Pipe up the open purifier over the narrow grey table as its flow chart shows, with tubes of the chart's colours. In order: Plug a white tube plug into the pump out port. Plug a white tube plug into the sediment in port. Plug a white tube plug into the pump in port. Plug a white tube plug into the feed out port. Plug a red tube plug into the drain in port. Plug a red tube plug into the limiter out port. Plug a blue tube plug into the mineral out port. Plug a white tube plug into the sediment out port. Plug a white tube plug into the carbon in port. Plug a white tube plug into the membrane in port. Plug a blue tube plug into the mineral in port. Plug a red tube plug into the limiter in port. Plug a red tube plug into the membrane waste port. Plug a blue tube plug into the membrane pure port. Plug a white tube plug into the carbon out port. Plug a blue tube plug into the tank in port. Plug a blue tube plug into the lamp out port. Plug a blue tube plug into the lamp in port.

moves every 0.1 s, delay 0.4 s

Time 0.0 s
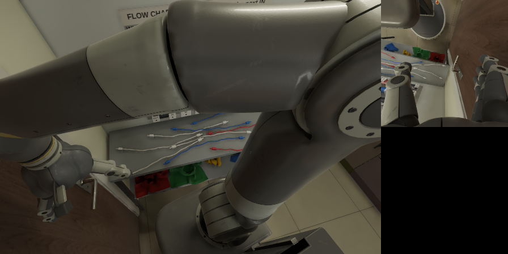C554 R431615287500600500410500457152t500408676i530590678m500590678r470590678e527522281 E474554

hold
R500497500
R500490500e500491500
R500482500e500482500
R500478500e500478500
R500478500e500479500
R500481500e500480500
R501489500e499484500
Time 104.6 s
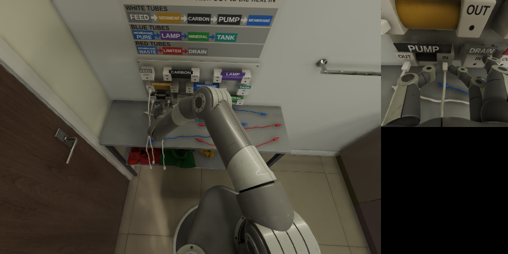C560 R461724421507541591600500492017t500479676i530595676m500519677r470595676e511616338 E522560

R499493491499500500500i500508493r500510492
R499486484497500500500i500506495
R499480477496501500500i500504496r500503498
R500476471493502500500i500502498
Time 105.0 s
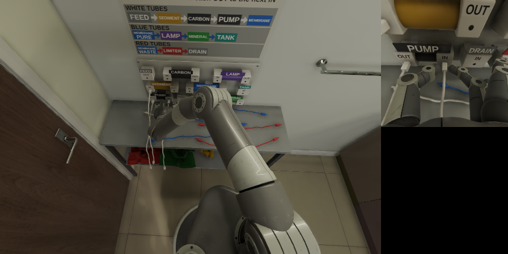C560 R461724421507541591600500492018t500478676i530614666m500520678r470612667e511616338 E522560

R501473467489503501500
R503476469486506501500
R505485474484509501500e511473497
R506492478483510501500t500496500m500503500e510481498
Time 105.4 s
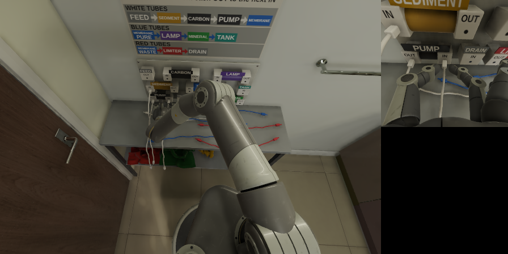C560 R460718414508544589600500492019t500478676i530624658m500520678r470624657e512608338 E522560

R506494480483510501500e509484498
R506494480483511502500m500503500e511487499
R506494480483511503500e513490500
R507495481484511504500
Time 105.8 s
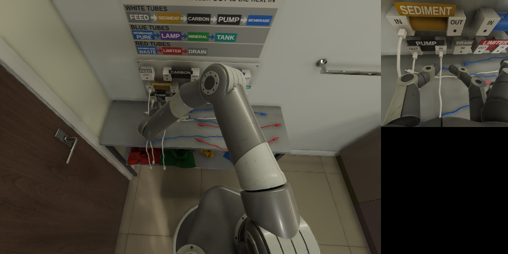C560 R462709401513561578599500484019t500478676i530624657m500520678r470625657e517593337 E522560

R507495481484510504500
R506495481484511504500
R505496480484512505500
R504499480485512505500
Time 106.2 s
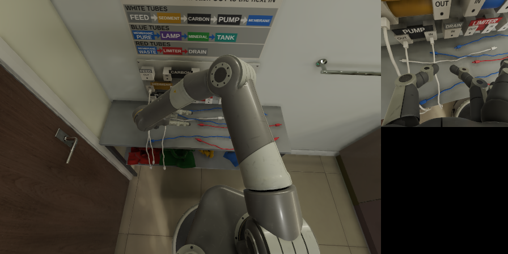C560 R464707391522578558595497469026t500474676i530624657m500523678r470625657e522587336 E522560

R502501479486512505500e513504503
R501503478487513505500e512507504
R499504477487514505500
R497507477488515505500
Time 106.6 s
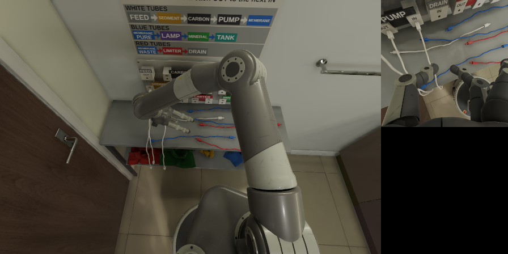C560 R467705382523591535589494455026t500474676i530624657m500523678r470625657e528584336 E522560

R495508477489515506500
R494510476490515505500
R493512475490516505500
R490515475491517505500
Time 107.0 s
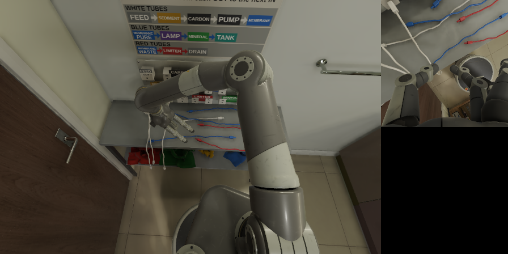C560 R467706371521597512579491440026t500474676i530624657m500523678r470625657e532586338 E522560

R489516475492517504500e503515504
R487518473493516504500e502516504
R486519473493517504500
R485521474494517503500
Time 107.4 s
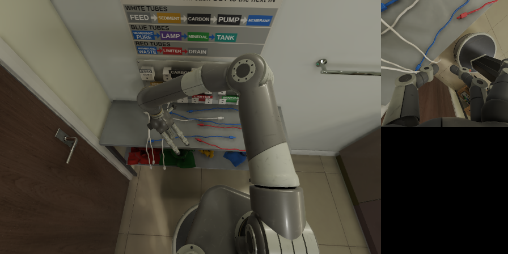C560 R464711360513599493564486424026t500474676i530624657m500523678r470625657e534589339 E522560

R484522475494517503500
R483522475494518503500
R485522477495518504500
R488523478496517505500
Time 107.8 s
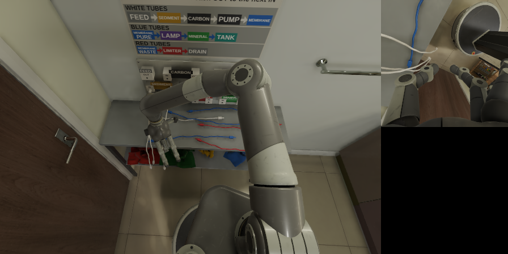C560 R459717350505598481546481413026t500474676i530624657m500523678r470625657e535595340 E522560

R490522480496517506500
R492522483497517507500
R494522486498517508500
R497522488498517508500
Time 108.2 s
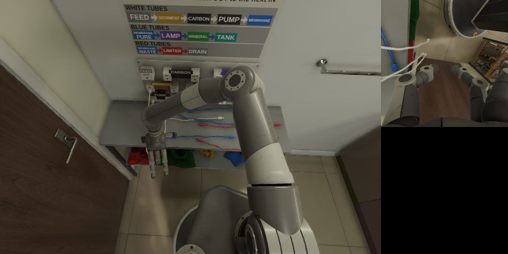C560 R451728337493596472518473405026t500474676i530624657m500523678r470625657e532602341 E522560

R500521491499517509500
R502521494500516509500
R504521496501516510500
R507520499502515510500
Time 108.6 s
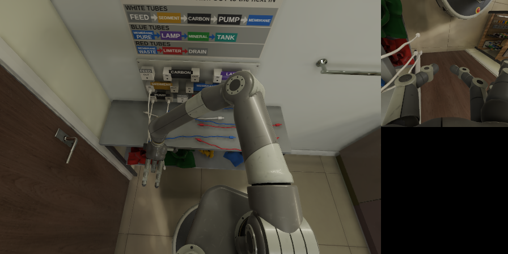C560 R446737330478593471498470405026t500474676i530624657m500523678r470625657e535607342 E522560

R509517501503514509500
R510516503503513509500e469490496
R512517508505514510500e477503497
R514520511506515510500e487517499
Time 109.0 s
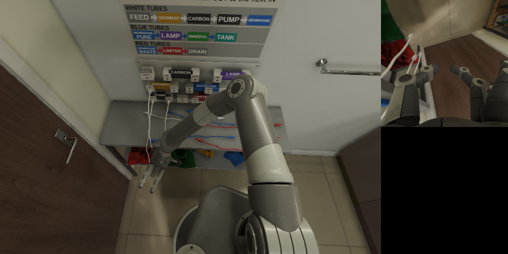C560 R446748326458588479475466409026t500474676i530624657m500523678r470625657e537610343 E522560

R512522513507515510500
R508526513507515510500
R501531515507515509500
R494534517507513508500
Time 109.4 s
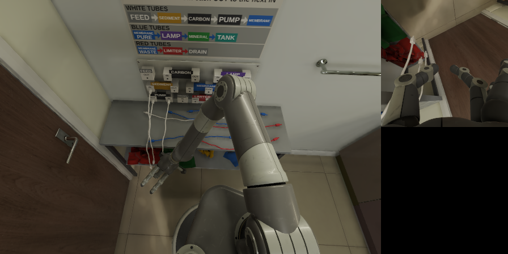C560 R450756328442581494461466415026t500474676i530624657m500523678r470625657e527608342 E522560

R488530515505509506500
R485522512503505503500
R488513508502503501500
R492506503
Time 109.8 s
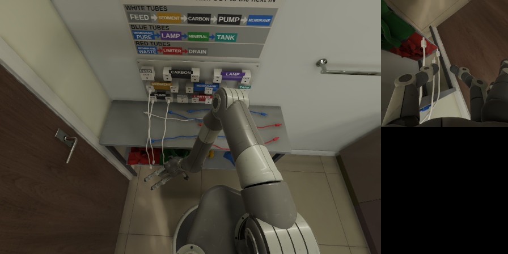C560 R453765334433573512449466421026t500474676i530624657m500523678r470625657e527624342 E522560

R496502501
hold
hold
R499500500500499500500
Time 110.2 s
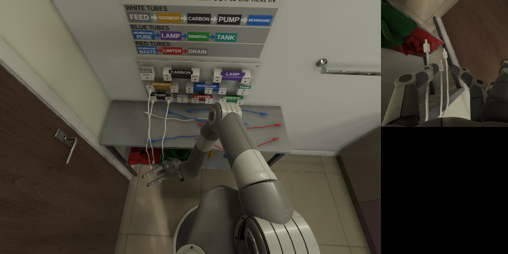C560 R448777340430567525442467426026t500474676i530624657m500523678r470625657e525638339 E522560

R499501502502497501500
R499502504504495502500
R498503507506492503500e502508498
R496504509507490504500e502512497
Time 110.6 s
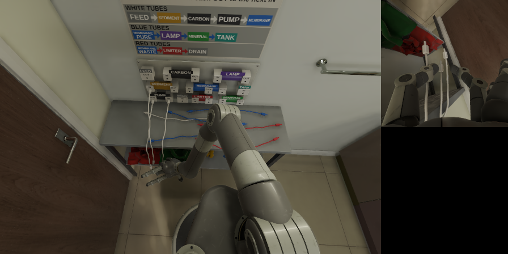C560 R447778341430567526441467426026t500474676i530624657m500523678r470625657e524639339 E522560

R495504510508489505500e507514497
R496505509508488505500
R494504511508488506500
R491503511507490506500
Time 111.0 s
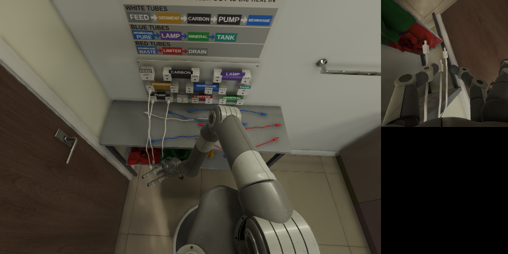C560 R446779343426563524448470420026t500474676i530624657m500523678r470625657e525641338 E522560

R489500508504494503500
R489498505
R491498503
R495499502t500504500m500495500
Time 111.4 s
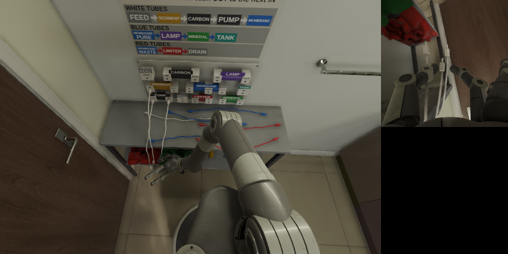C560 R443781347418555517466478409026t500474676i530624657m500523678r470625657e527648337 E522560

hold
Rt500504500m500494500
Rt500504500m500494500
R499500500499500499500t500504500m500494500
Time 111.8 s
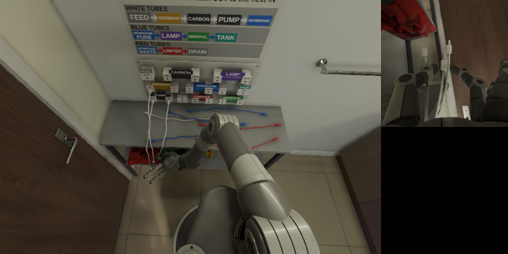C560 R438780350416552514472480406026t500474676i530624657m500523678r470625657e525650335 E522560

Rt500504501m500494500
R500499500t500504500m500494499
Rt500508497i500498502m500486494r500498501
Rt500518492i500493506m500472486r500495504
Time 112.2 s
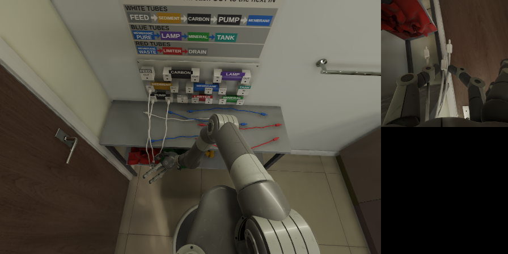C560 R438780350416552514472480406016t500478676i530624657m500517678r470625657e525650335 E522560

Rt500524489m500463479r500492506
Rt500523489i500492506r500492506
Ri500492506r500492506
Ri500492506r500492505
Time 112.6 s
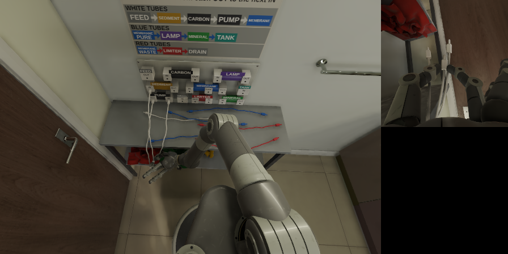C560 R438780350416553514471479406010t500481676i530624657m500514679r470624658e524649336 E522560

R501499499500500499500i500492505r500492505
R503493496499499496500i500492505r500492505
R507485493498499493500i500492505r500492505
R512475488497499488500i500492505r500492505
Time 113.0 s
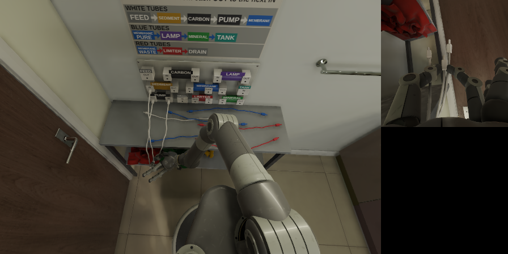C560 R438780350416553514471479406007t500483675i530615665m500513678r470615664e524649336 E522560

R516468484496498483500i500492504r500492504
R517463484495496482500r500492504
R516462485495494482500
R514462488496493482500i500496502r500496502
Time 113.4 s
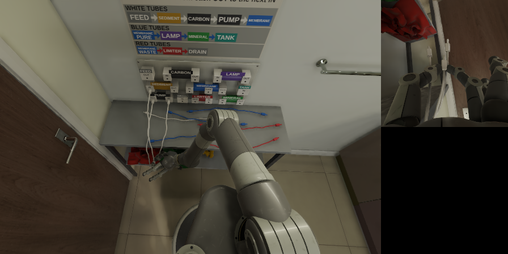C560 R440777348419558513471480407007t500483675i530606671m500513678r470606670e524642338 E522560

R512463491496492483500
R509470495497493486500
R507479498498494490500
R505483498498494493500
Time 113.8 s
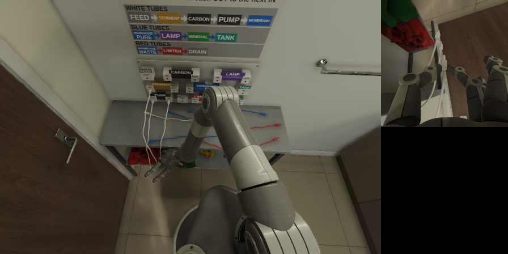C560 R446764342434575506470481406007t500483675i530598675m500513678r470597675e517613340 E522560

R505484499499495493500e548504510
R506479502500493492500e553509509
R505472503500490490500e545505505
R506467502499488489500e528498501
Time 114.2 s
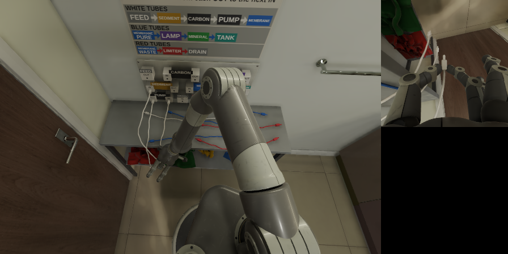C560 R452749338453588496477483404007t500483675i530594677m500513678r470595676e518595338 E522560

R505466504500486489500e511490498
R504466506500485489500
R504466506500484489500
R503465506501484489500
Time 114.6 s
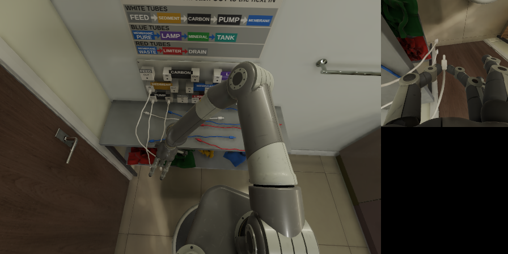C560 R454742339464593492484485402007t500483675i530594677m500513678r470595676e538596341 E522560

R503465506503484489500
R503466506503484490500
R502467506503484490500
R502467507504484490500
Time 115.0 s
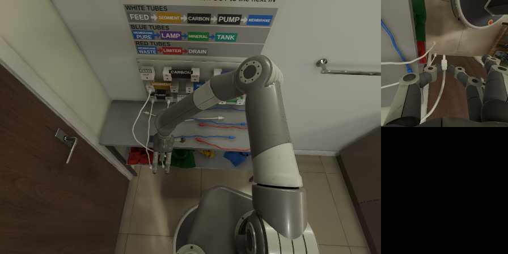C560 R458724341485598486506487401007t500483675i530594677m500513678r470595676e540590339 E522560

R500467507505484490500
R499468509505484490500e482483490
R497469510505485490500e483486491
R496470511505484491500
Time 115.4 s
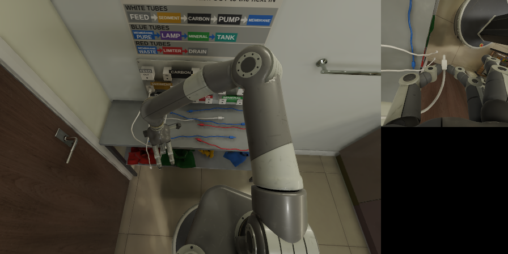C560 R460709344503599490528489404007t500483675i530594677m500513678r470595676e534580336 E522560

R494471512506484491500
R492472513506484492500
R491473515506484492500
R490475518506484492500
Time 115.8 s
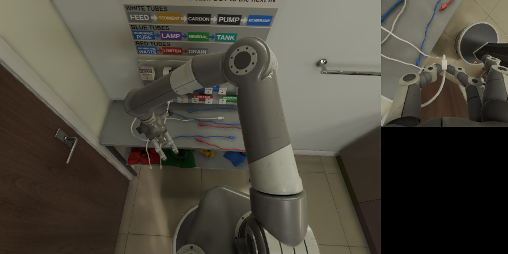C560 R460695349519598500548491413007t500483675i530594677m500513678r470595676e527572331 E522560

R488476519507484493500
R486478520507483494500e490498495
R485480522508483495500e492501498
R485484526508484496500e491500497
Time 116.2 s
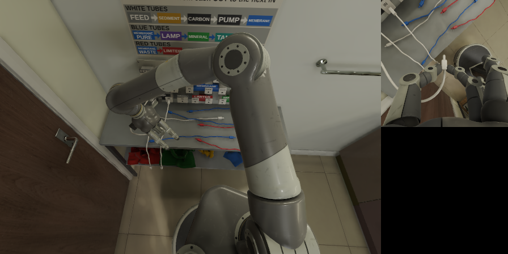C560 R457682355529595515568491427007t500483675i530594677m500513678r470595676e520566327 E522560

R485488530509484497500e492499496
R484493533509483498500e496504501
R482499539509483500500e500511507
R482505544509484502500e503517512
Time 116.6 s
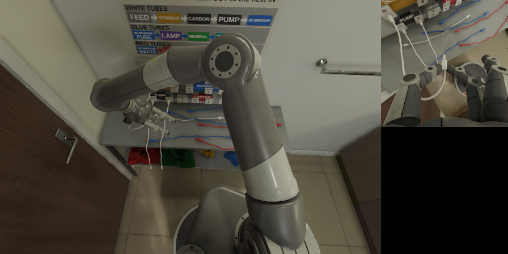C560 R451672365532589532583490446007t500483675i530594677m500513678r470595676e515565324 E522560

R483510548508486503500e506522514
R486513549507488504500e506524515
R490513551506490504500e506525514
R494511549504493503500e504525512
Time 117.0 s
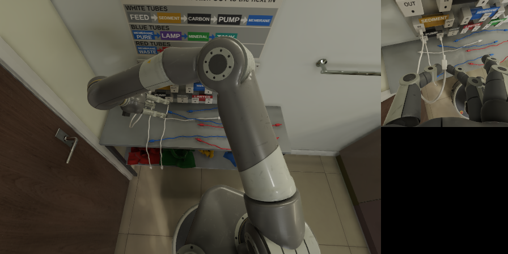C560 R444668381524583550594492467007t500483675i530594677m500513678r470595676e513568325 E522560

R498509540502496502500e503523510
R500506529502498502500
R501503517
R501502508
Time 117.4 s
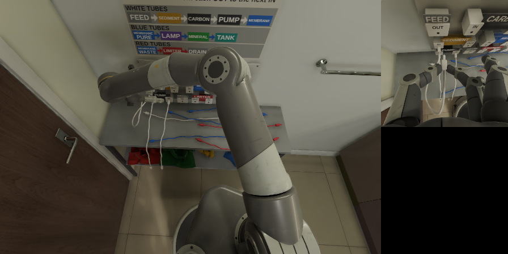C560 R437673402512578562599498484007t500483675i530594677m500513678r470595676e514579331 E522560

R500501503
hold
R500500500
hold
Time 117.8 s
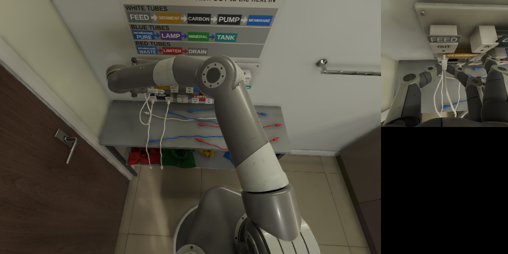C560 R436676416508577564599499488007t500483675i530594677m500513678r470595676e514586334 E522560

hold
R500501502501500500500
R500502503502500500500
R500502504
R501501504
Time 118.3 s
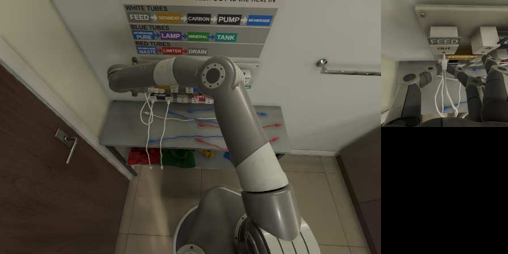C560 R436676417508577564599500488007t500483675i530594677m500513678r470595676e514587334 E522560

R501500505
R501499505
R500499503
hold
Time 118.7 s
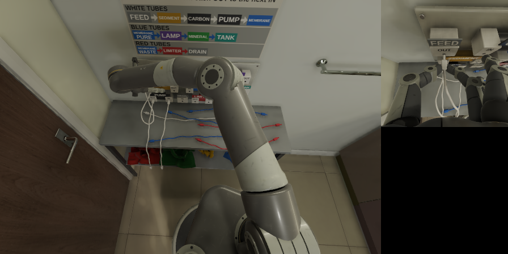C560 R436677419508575565599500488007t500483675i530594677m500513678r470595676e514587334 E522560

hold
hold
hold
hold
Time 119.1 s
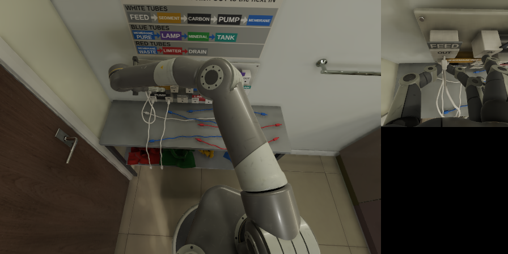C560 R436677420508576565599500488007t500483675i530594677m500513678r470595676e513588335 E522560

R500499500507500499500
R501500500513500498500
R501500499515500498500
R500499499515501499500
R500498500515501499500
R500498500515500498500
R501499500515500498500
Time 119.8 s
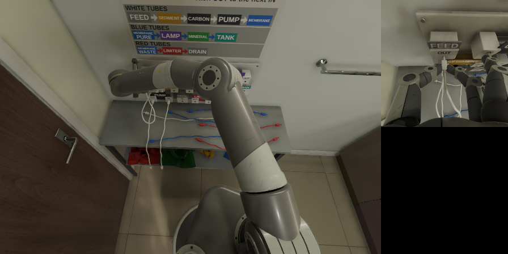C560 R436677420509569572599500488007t500483675i530594677m500513678r470595676e512587334 E522560

R500499501515500498500
R500499503e494509500
R501499506502500500500
R501498508
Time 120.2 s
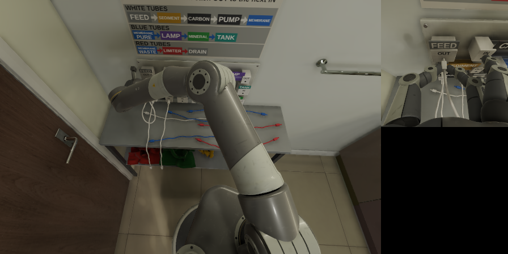C560 R437677420510554584599500488007t500483675i530594677m500513678r470595676e507587332 E522560

R501498510
R501499509
R501499509
R501500510
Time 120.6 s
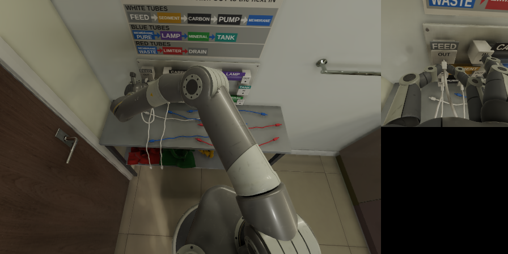C560 R437678420511541590599500488007t500483675i530594677m500513678r470595676e504590331 E522560

R502500510
R503498510
R503496511
R502495511
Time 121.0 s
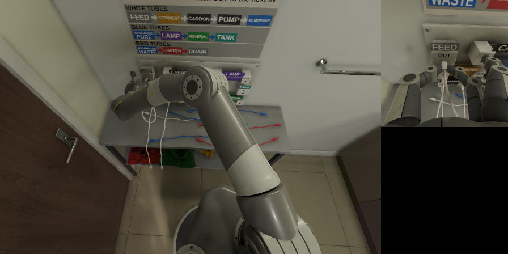C560 R436678422511541590599500488007t500483675i530594677m500513678r470595676e503591332 E522560

R502494509
hold
R502496508
R502497505
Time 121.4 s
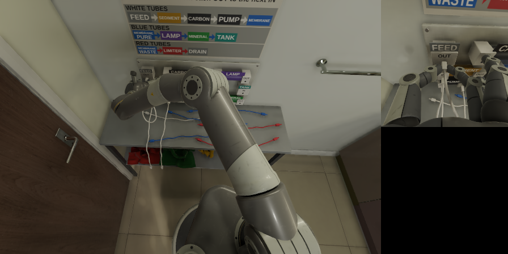C560 R437678423511541590599500488007t500483675i530594677m500513678r470595676e504591332 E522560

R502498501
R501498501
hold
R501497501
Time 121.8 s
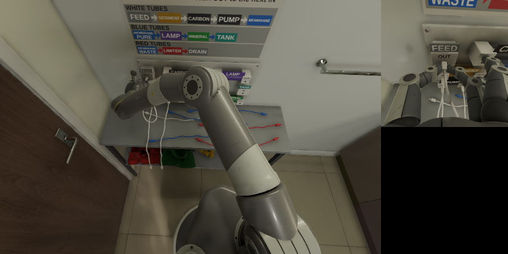C560 R437678423511541590599500488007t500483675i530594677m500513678r470595676e504591332 E522560

hold
R500498502
R500499504
R501499506
R501499508
R501498508
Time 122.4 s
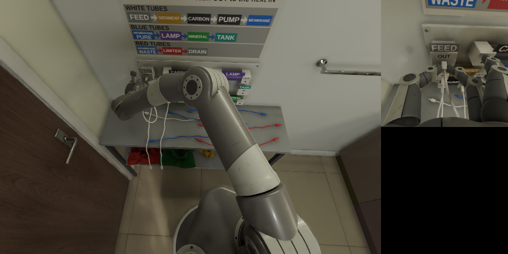C560 R437678422511541591599500488007t500483675i530594677m500513678r470595676e504591331 E522560

R501496508
R501495507
R502496504
R501497501
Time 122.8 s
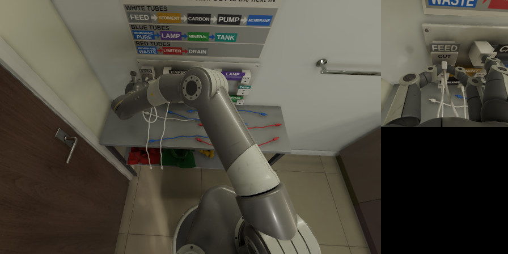C560 R436678423511541591599500488007t500483675i530594677m500513678r470595676e503592332 E522560

R501497500
hold
hold
R500498499
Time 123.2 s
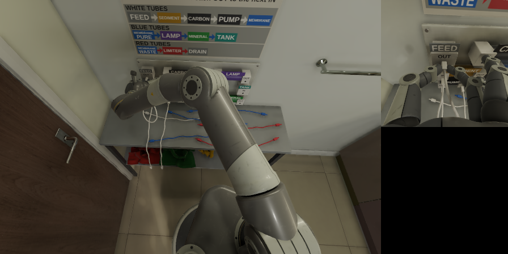C560 R437678422511541590599500488007t500483675i530594677m500513678r470595676e504591332 E522560

R500498498
R500498497
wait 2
Rt500511496m500481492
Rt500501500m500499500
Rt500499500m500501500
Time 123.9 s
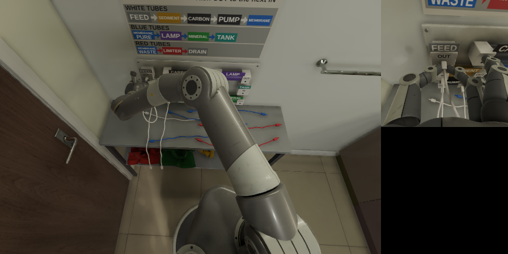C560 R437678422511541591599500488007t500483675i530594677m500513678r470595676e503591331 E522560

R500498498t500497499m500502499
Rt500496499m500503499
hold
Rt500498500m500502500
Rt500500501i500509496m500503500r500509496
R501500500t500500501i500517491r500517491
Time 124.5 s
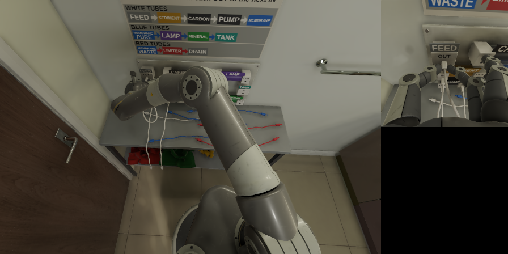C560 R437677422511541591599500488012t500481675i530594677m500516679r470595676e503590331 E522560

Ri500517490r500517490
Ri500515490r500516489
Rt500499500i500513490r500515489
Ri500512491
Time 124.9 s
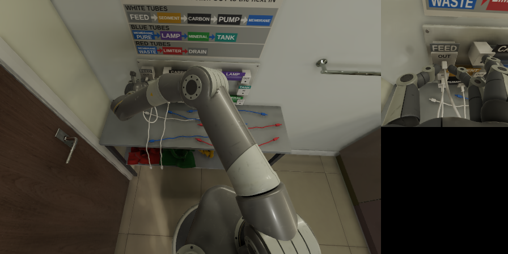C560 R437677421511541591599500488017t500478675i530596676m500519678r470596676e503590331 E522560

R500498497499500500500i500509493r500507494
R500493491
R500486484498500500500
R499480476496500501500
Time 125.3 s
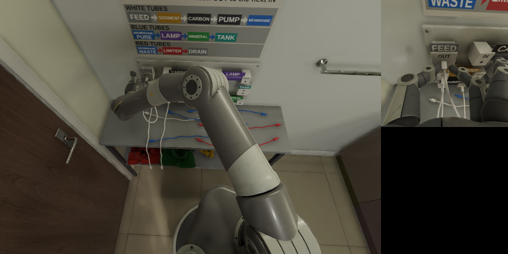C560 R437677421511541591599500488019t500478676i530616664m500520678r470617663e503590331 E522560

R505478471493502501500
R517481468490504501500e519469494
R530490471489506501500e524472496
R543504479489509500500e524480498
